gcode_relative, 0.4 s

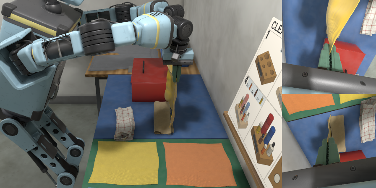R 607 -216 289, 0 8 -100, -100 -1 0, 2. L 611 25 277, -1 -6 -100, -100 2 1, 2. Base. Camera 473 -1208 769, 0 87 -48, 100 0 0

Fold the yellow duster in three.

T1 G91 G1 X-7.9 Y0.4 Z-25.8 A0.0 B0.0 C0.0 S0.3
T2 G91 G1 X-8.1 Y0.1 Z-25.8 A0.0 B0.0 C0.0 S0.0
